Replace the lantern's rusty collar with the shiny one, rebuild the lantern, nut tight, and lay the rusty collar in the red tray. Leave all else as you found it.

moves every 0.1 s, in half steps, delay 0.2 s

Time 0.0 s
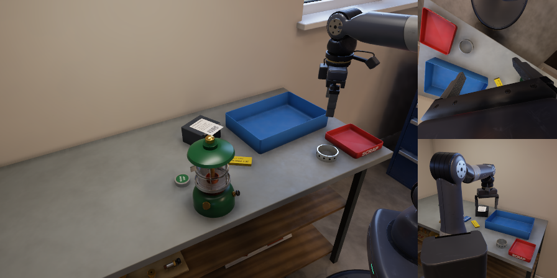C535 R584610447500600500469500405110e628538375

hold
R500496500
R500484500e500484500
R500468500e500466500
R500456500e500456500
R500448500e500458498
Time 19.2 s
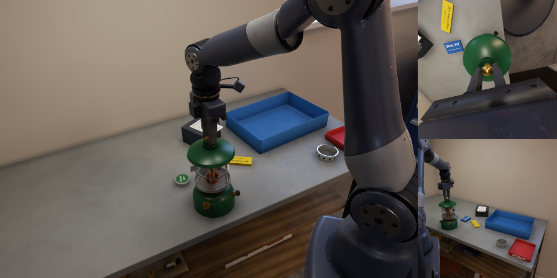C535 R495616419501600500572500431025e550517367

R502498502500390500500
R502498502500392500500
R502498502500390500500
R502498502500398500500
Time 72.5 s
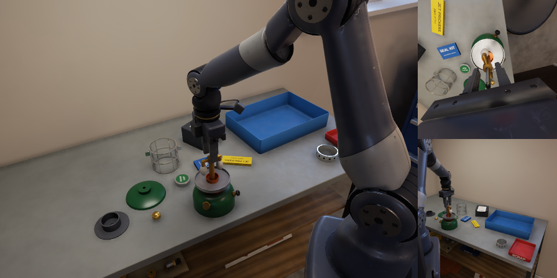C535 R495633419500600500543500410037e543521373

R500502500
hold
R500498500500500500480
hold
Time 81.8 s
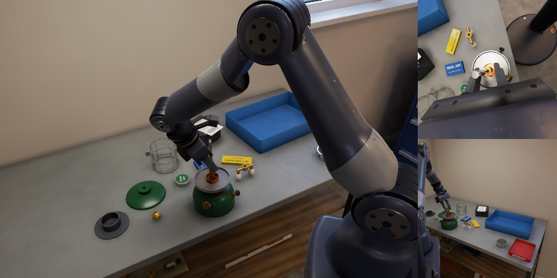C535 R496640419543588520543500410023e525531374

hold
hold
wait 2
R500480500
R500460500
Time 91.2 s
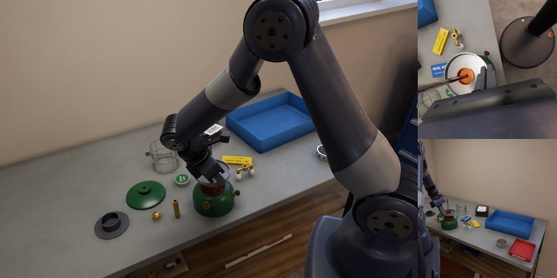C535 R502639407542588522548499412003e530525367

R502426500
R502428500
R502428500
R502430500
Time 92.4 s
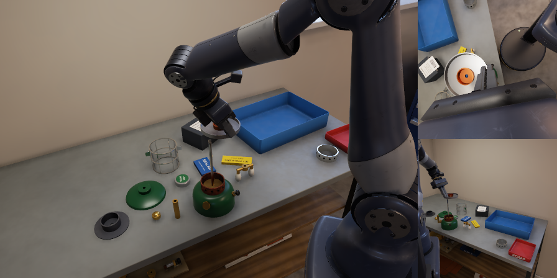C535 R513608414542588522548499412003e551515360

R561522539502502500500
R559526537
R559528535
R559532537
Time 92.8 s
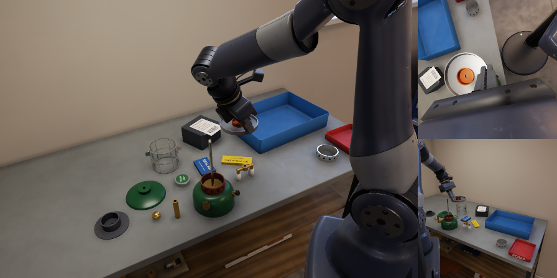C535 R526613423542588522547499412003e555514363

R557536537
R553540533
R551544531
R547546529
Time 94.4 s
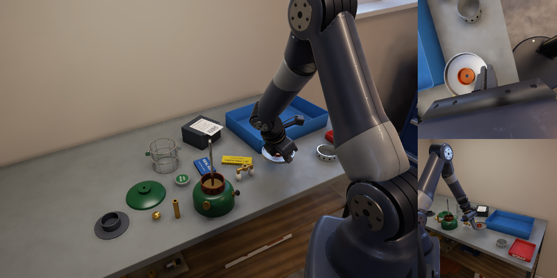C535 R559662444542588521546500411003e549534400

R500538500
R500524500
R500516500
R500508498
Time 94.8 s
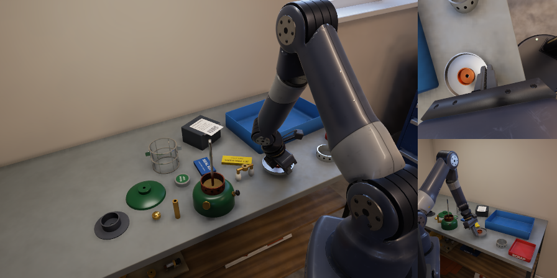C535 R559673444542588521546500411003e546541406

hold
hold
hold
hold
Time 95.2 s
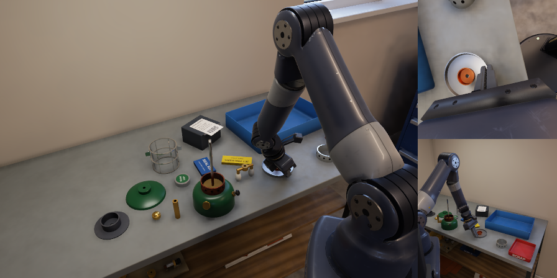C535 R559675444542588521546500411003e546542407

hold
hold
R500500500500500500516
hold
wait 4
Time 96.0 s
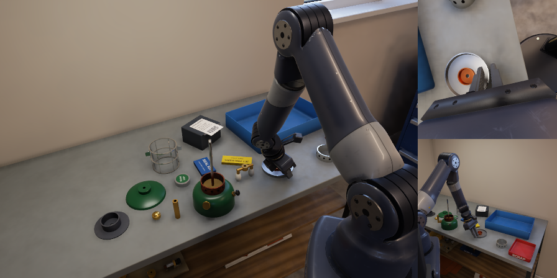C535 R559675444542588521546500411019e546542407

R502490498
R502474498
R498452498
R490432494
R476420485
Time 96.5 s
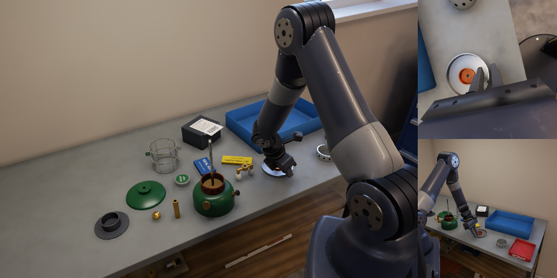C535 R559671444542588521546500411019e547538404

R459418475500502500500
R445426469
R437432466
R433434462
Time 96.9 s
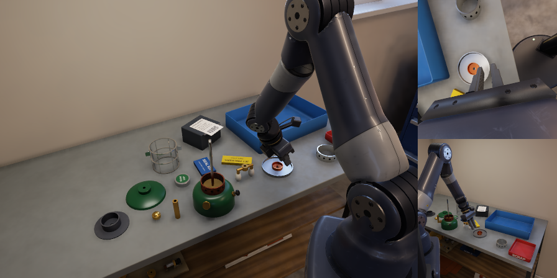C535 R553654440542588522545500411019e548527390

R435436462498502500500
R433436462
R433436464500502500500
R433436464
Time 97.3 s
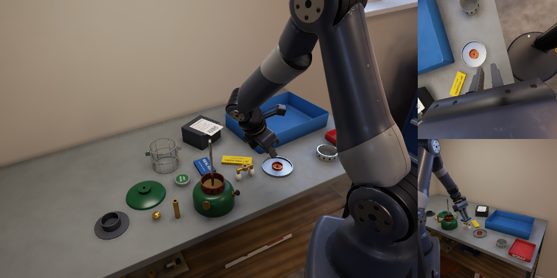C535 R536638431543588521545500411019e547521377

R431436462500502502500
R433438462
R433436464
R435440464498502500500
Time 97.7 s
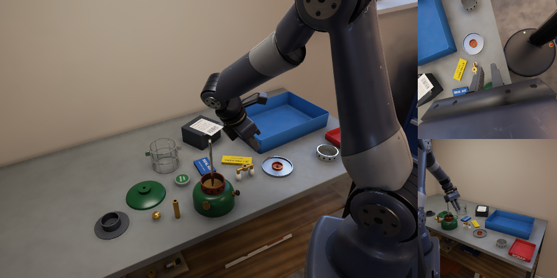C535 R521624423542588521544500410019e547518368

R431438462
R437450466
R441464467
R455486475500502500500
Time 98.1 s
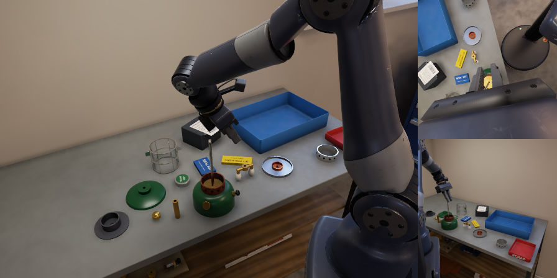C535 R508612416543588520543500410019e544517363

R474508487
R490516496
hold
R502502500
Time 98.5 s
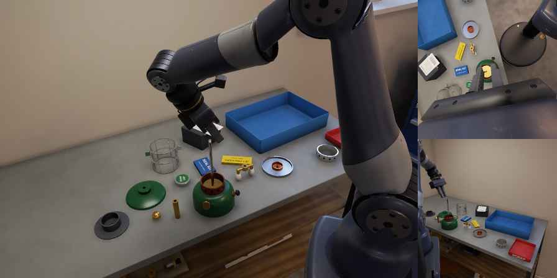C535 R500611411543588520542500409019e540519363

hold
hold
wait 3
R502514500
R502532500
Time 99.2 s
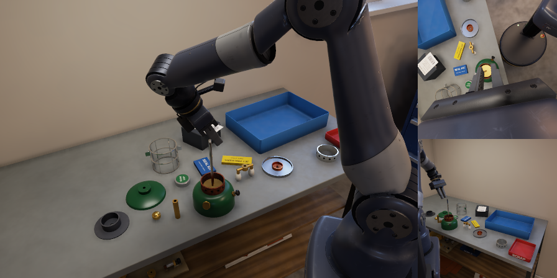C535 R500611411543588520542500409019e540519363

R502552500
R502566500
R500572502
R500574502
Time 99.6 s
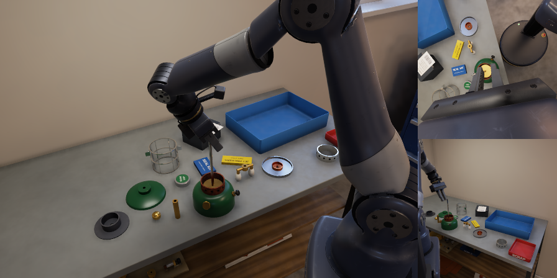C535 R500620411543588520542500409019e536521365

R502572500
R502574500
R500574500
R500572500
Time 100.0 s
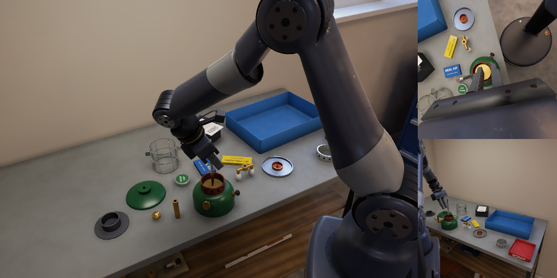C535 R500636411543588520542500409019e528527370

R500566500
R502556500
R502538500
R502518500500500500482
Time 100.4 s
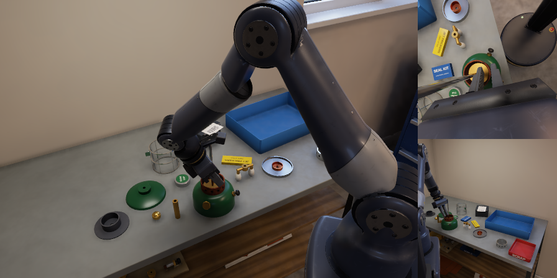C535 R500651411543588520542500409019e521534374

R500506500
R500502500
hold
R502500500
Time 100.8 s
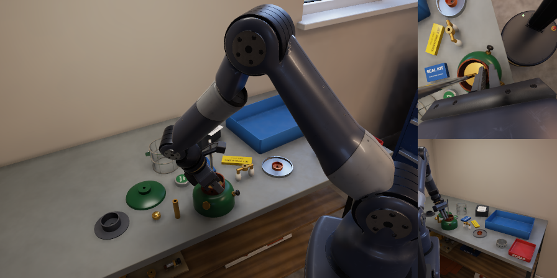C535 R500655411543588520542500409005e519536375

hold
hold
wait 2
R502484500
R502464500
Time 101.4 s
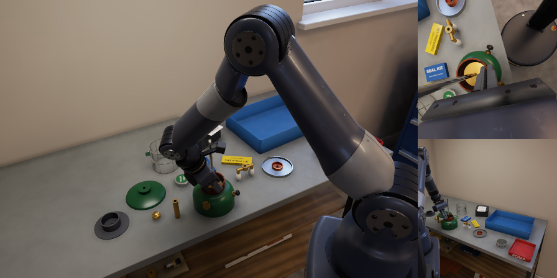C535 R500655411543588520542500409004e519536375

R502444500
R504434498
R502428498
R502430500
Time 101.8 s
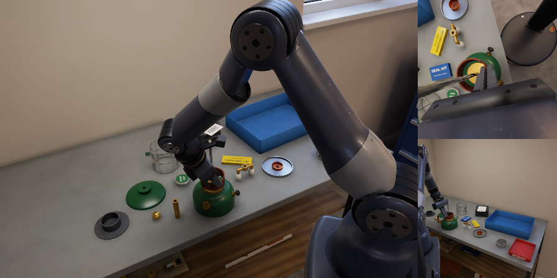C535 R500645411543588520542500409004e525530372

R502428500
R502428500
R502428500
R502430500
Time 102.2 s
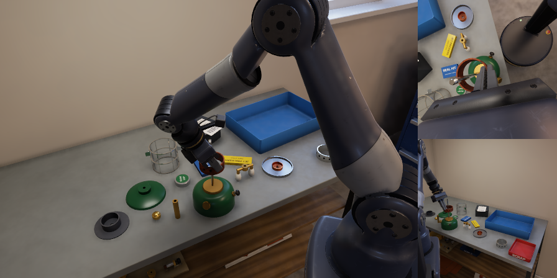C535 R500631411543588520542500409004e533524367

R502430500
R504430500
R506430502
R514440506
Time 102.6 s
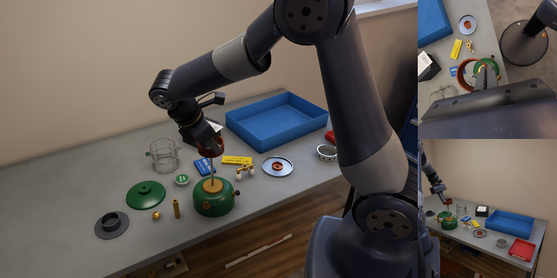C535 R500616411543588520542500409004e539519364

R534464517
R557490529
R573514538
R585528544
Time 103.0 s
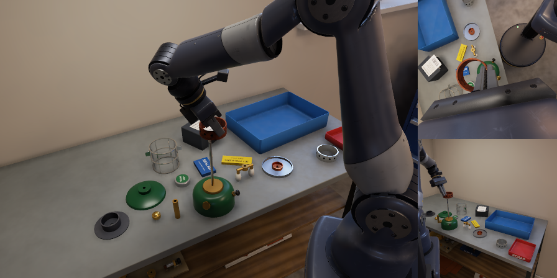C535 R505606414543588520542500409004e546516362

R587534544
R589534544
R589536546
R587534544
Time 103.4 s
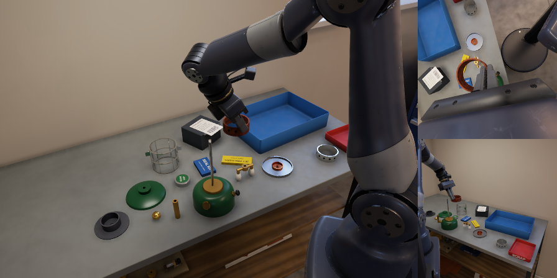C535 R523612423543588519542499409004e553515364

R589536546
R589536546
R589536546
R587534544
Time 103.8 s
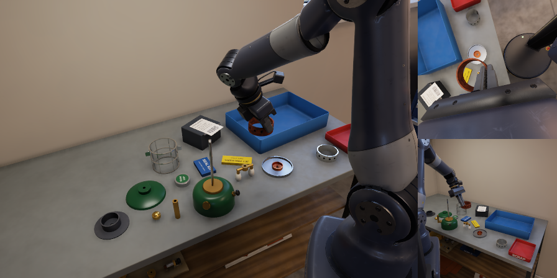C535 R542620434543588519542499409004e558515369

R589534546
R587534546
R589534546
R587534544
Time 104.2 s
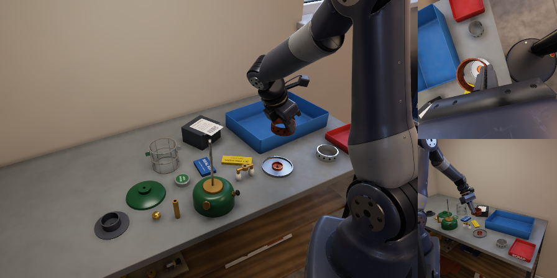C535 R562628444543588519542499409004e562517377

R587534546
R587534546
R585534546
R585534546
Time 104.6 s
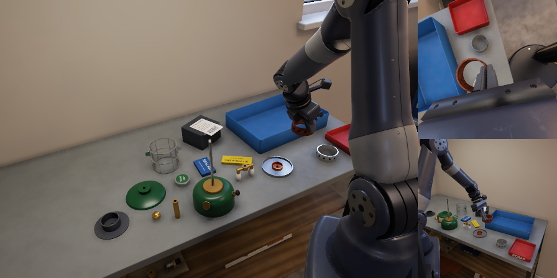C535 R581636454543588519542499409004e568521387

R587534546
R587534546
R587534546
R585532546
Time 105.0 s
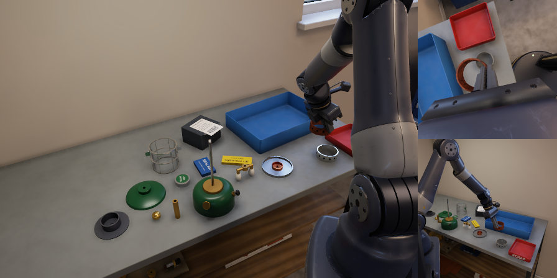C535 R603645465542589519542499409004e576528398

R585534546
R587534546
R585532544
R581532542
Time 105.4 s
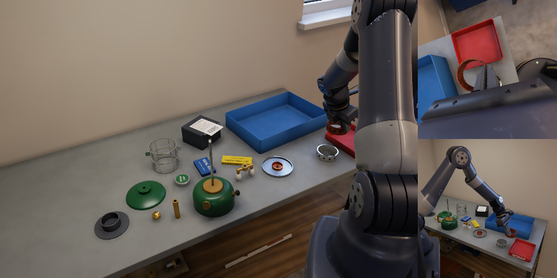C535 R619652474542589519542499409004e587537408

R563524532
R541514523
R518504512
hold
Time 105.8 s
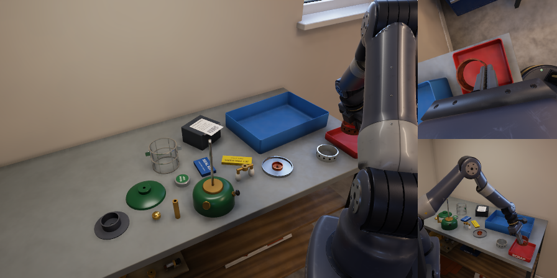C535 R635658482542588519542500409004e595545413

hold
R498498498
hold
hold
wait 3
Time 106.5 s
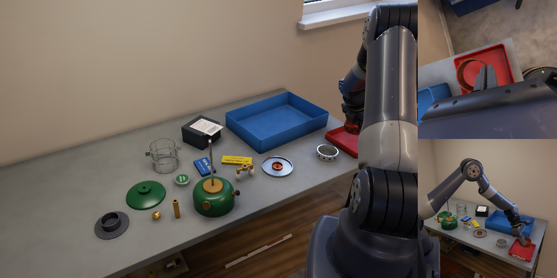C535 R636659483543588520542500409004e595546414

R498498498
hold
R498498498
R498498498
hold
R498500496
R496512490
R494528484
R496546488
R498554494
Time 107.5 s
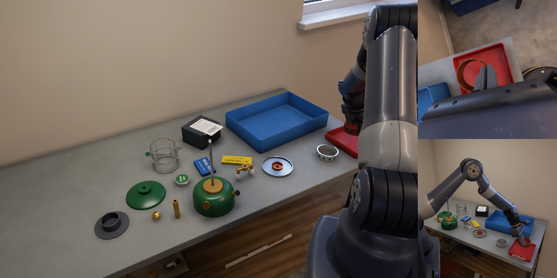C535 R636661481543588520543500409004e595546414

R498542498
R498524498
hold
R500502498
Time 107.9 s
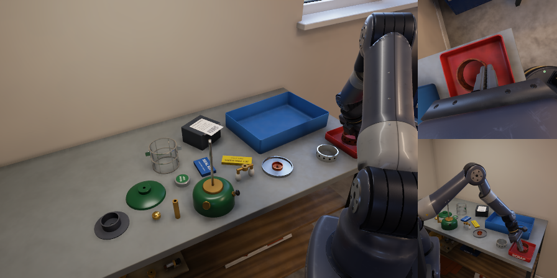C535 R635670480543588520543500409004e596552418

hold
hold
R498498498500500500514
hold
hold
